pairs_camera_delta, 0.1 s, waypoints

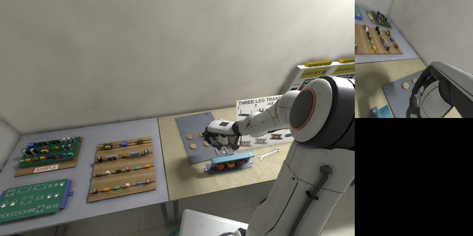R 183 142 860, -8 69 72, -72 -54 44, 0, tips 24 50 155, 26 79 157, 9 63 92, -14 60 82, -31 58 75. Base. Camera 859, 0 -68 -73

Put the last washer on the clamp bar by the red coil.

position x=+5 y=+37 z=-49 rotation rx=-0.7 ry=-0.1 rz=-0.4 thumb thumb_x=+0 thumb_y=+4 thumb_z=-2 index index_x=+1 index_y=-4 index_z=-2 middle middle_x=+0 middle_y=+0 middle_z=+0 ring ring_x=+0 ring_y=+0 ring_z=+1 little little_x=+1 little_y=-1 little_z=+1 | base forward=+0 left=+0 turn_left=+0.0
